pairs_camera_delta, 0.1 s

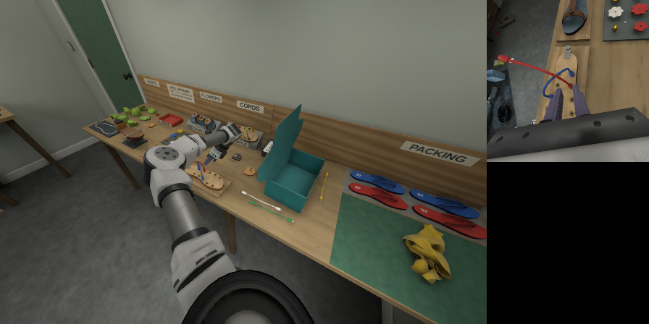R -184 -4 828, -62 55 57, 21 -58 79, 20. Base. Camera 663, 0 -74 -67

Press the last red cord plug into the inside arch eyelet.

position x=+1 y=-16 z=-16 rotation rx=-3.6 ry=+3.5 rz=+5.0
